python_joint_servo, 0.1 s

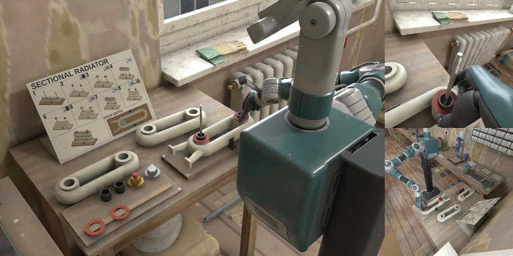R joints 46 74 -69 98 30 -45 111, 571 -405 78, 36 27 -89, 62 -79 0, 38, tips 15 9 125, 15 81 125, 6 45 67, -10 41 59, -21 41 53. Torso joints 732. Base. Camera -289 554 941, 62 -52 -59, -65 -76 -1
arm.servo_j([0.799, 1.293, -1.205, 1.713, 0.519, -0.790, 1.937])
arm.gripper.move(0.038)
arm.move_thumb(0.015, 0.009, 0.125)
arm.move_index(0.015, 0.081, 0.125)
arm.move_middle(0.006, 0.045, 0.067)
arm.move_ring(-0.010, 0.041, 0.059)
arm.move_little(-0.021, 0.041, 0.053)
torso.move(0.732)
base.move(0.000, 0.000, 0.000)

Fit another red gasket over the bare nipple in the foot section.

arm.servo_j([0.836, 1.324, -1.183, 1.756, 0.582, -0.833, 1.887])
arm.gripper.move(0.047)
arm.move_thumb(0.015, 0.001, 0.125)
arm.move_index(0.015, 0.090, 0.125)
arm.move_middle(0.006, 0.044, 0.070)
arm.move_ring(-0.010, 0.041, 0.061)
arm.move_little(-0.021, 0.041, 0.055)
